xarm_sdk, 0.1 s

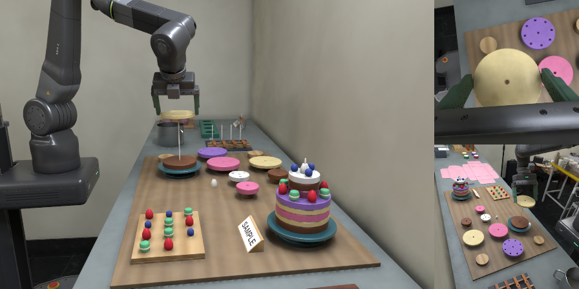R 461 -153 206, 8 53 -85, 99 -15 0, 102. Base. Camera 423 -1140 357, 15 96 -25, 99 -16 0
arm.set_servo_cartesian([461.5, -152.6, 206.5, 179.9, -32.2, 81.5])
arm.set_gripper_position(790)
base.move(0.0, 0.0, 0.0)

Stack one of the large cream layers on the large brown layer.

arm.set_servo_cartesian([463.0, -156.5, 199.0, 179.7, -32.0, 81.5])
arm.set_gripper_position(729)
base.move(0.0, 0.2, 0.0)
